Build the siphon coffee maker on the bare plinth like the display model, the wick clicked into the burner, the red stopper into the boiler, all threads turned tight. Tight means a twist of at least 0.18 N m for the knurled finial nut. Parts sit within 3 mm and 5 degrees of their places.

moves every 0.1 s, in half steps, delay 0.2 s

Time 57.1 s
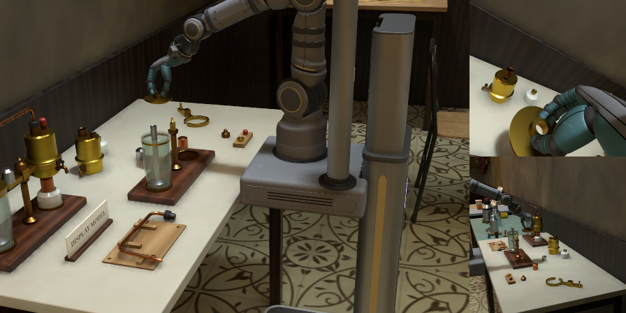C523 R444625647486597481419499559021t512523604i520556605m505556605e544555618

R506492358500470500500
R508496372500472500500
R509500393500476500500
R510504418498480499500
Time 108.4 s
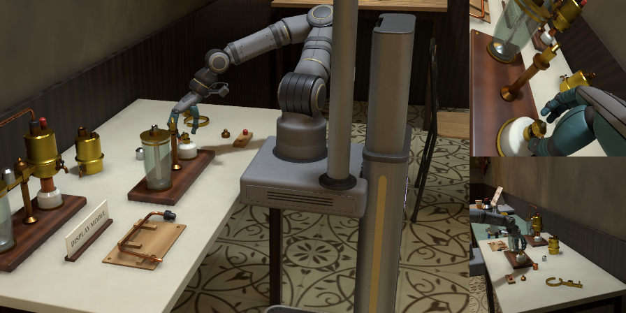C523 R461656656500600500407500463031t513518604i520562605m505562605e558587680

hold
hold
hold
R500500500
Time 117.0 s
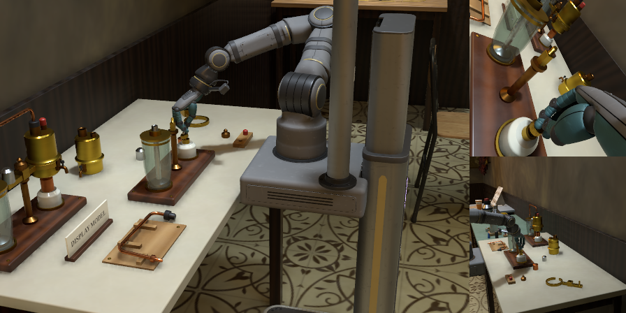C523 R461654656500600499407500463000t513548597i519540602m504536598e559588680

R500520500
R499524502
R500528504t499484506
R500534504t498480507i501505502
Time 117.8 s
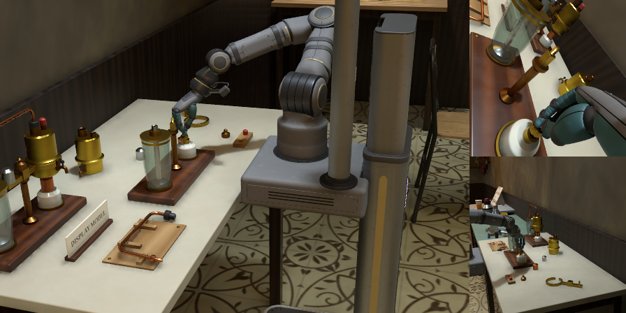C523 R460655655498600499407498463000t514546598i520542604m504537599e558588680

Rt497483505i502511504
Rt497485504i502509503
hold
R499504502t496486505i500499500
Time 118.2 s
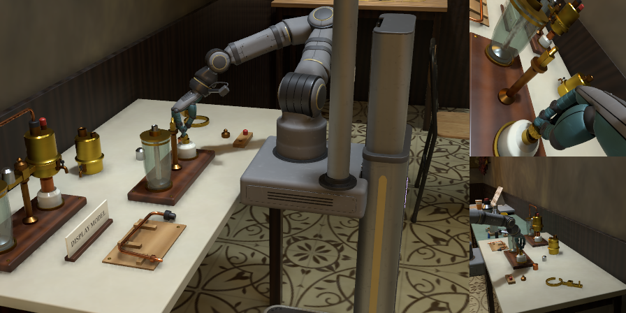C523 R460655655498600498407497463000t514542598i522548607m504538601e559588680

R499502502t496486506
R499502502t497485507i499498499m501501500
R499502502t498485507
R499502502t499486506i499499499
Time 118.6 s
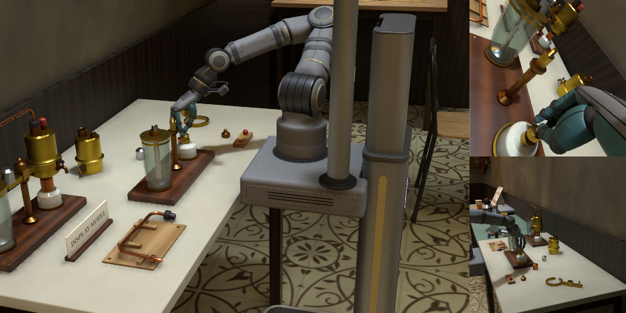C523 R460654655498600499407497463000t513537600i522549607m504547606e559588680

R499502502t500491504
Rt501497502
Rt501501501
Rt502503501i499500499
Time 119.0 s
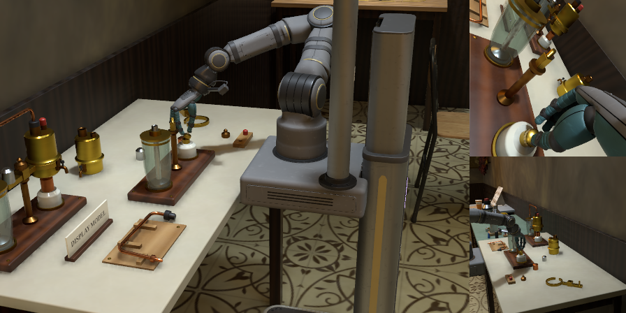C523 R460653655498600499407498463010t512525606i521548606m505548606e559588680

Rt502503500
Rt502504500
Rt502504499
Rt501505499
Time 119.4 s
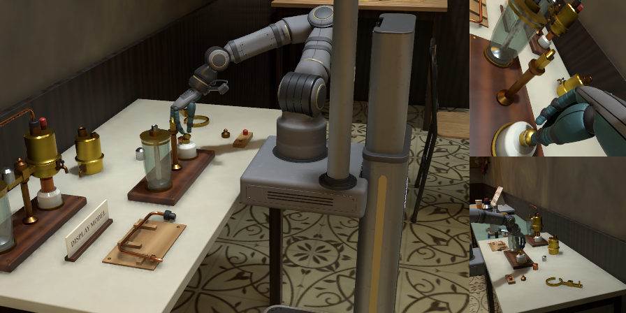C523 R460653655498600499407498463007t513527607i520547605m505548606e559588680

Rt501505498
hold
Rt501504498
Rt500503498
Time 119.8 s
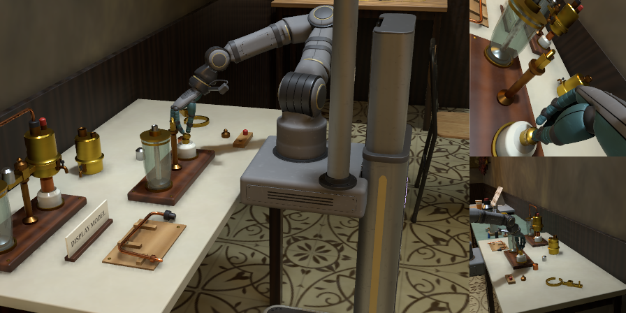C523 R460653655498600499407498463004t513530606i520547605m505548606e559588680

hold
hold
Rt499500499
hold
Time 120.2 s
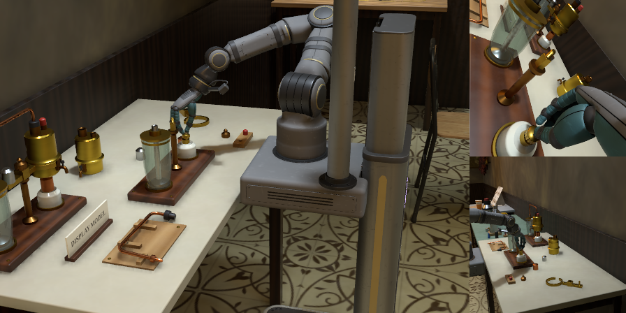C523 R460653655498600499407498463001t514534604i520547605m505548606e559588680

Rt499496500i500502500m500502500
Rt499489500i500508500m500508499
Rt498481501i500513500m500513500
Rt498478500i500513500m500513500
Rt499481500
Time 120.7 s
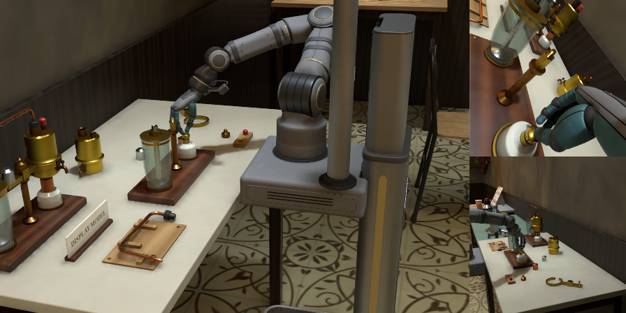C523 R460653655498600499407498463006t513531603i520550605m505550605e559588680

Rt500494500
Rt501502501
Rt501506501
hold
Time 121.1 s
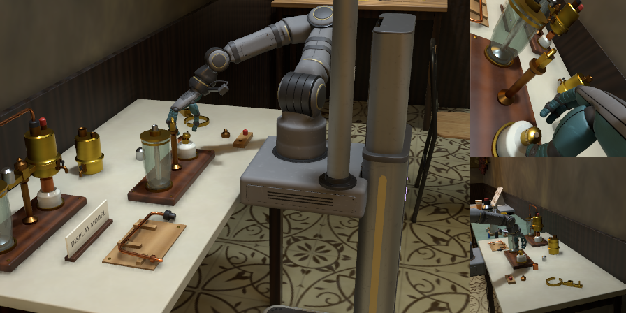C523 R460654655498600499407498463039t512510604i520562605m505562605e559588680

hold
hold
R501506503t500498500i500502500m500502500
R503514504501500498500
R504520504502500496500
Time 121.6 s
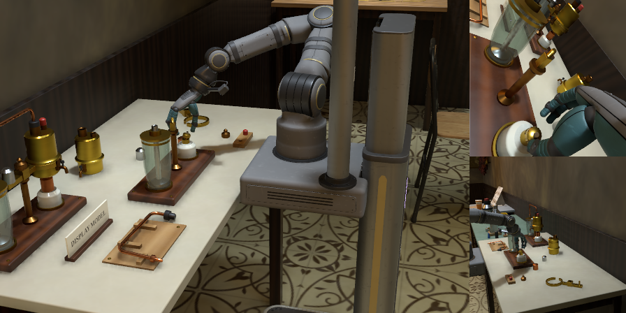C523 R460654655498600499407498463034t513516604i520562605m505563605e559588680

R503520504
R503514504
hold
R499502502
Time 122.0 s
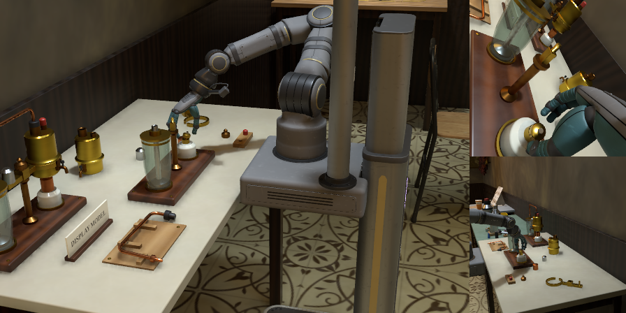C523 R460656656499600500407499463038t513514604i520564605m505564605e558587680

hold
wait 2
Rt500506500i500495500m500494500
Rt500512500i500489500m500489500
Rt500512500i500488500m500488500
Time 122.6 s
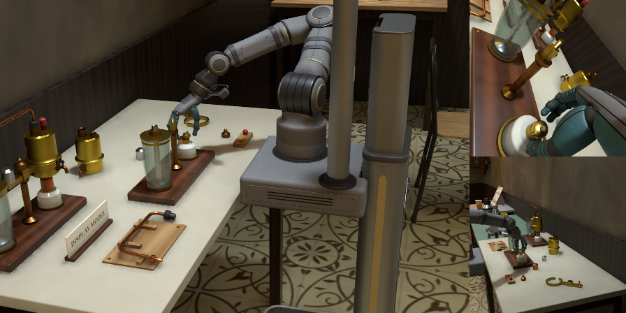C523 R460657656500600500407499463038t513514604i520564605m505564605e558587680

Rt500511500i500489500
Rt500503499i500500499m500499499
Rt501508497i499499499m500499498
Rt502514495i499496498m500496497
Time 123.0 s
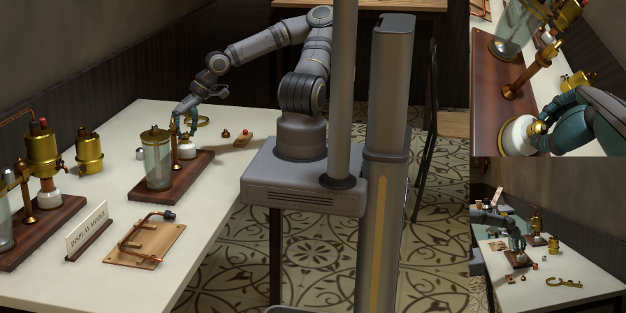C523 R460657656500600500407499463017t513524605i520553606m505553606e558587680

Rt502514495i499494498m500494497
R500496500t501514495i499491497m499492497
R497490501t501513496i499490497
R497484501501500498500
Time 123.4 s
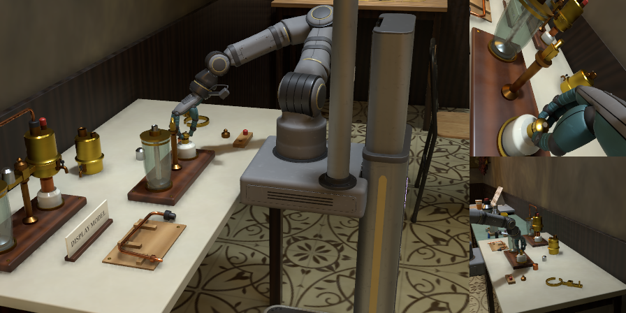C523 R460657656500600500407499463014t513527603i520555605m506553604e558587680

R497480501m500494498
R498482499
hold
hold
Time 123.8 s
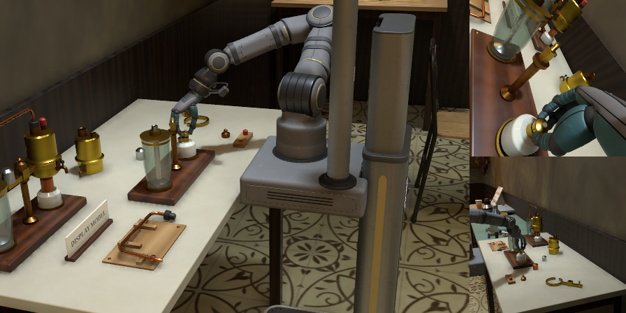C523 R460655656500600500407500463013t513527604i520554605m505551604e558587680

hold
R499498502
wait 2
R499504502
R499512502
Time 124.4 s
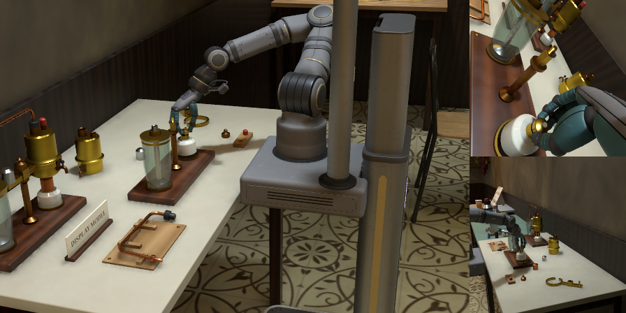C523 R460654656500600500407500463013t513527604i521554605m505551604e558587679

R499516502
R499516502
R499512502
hold
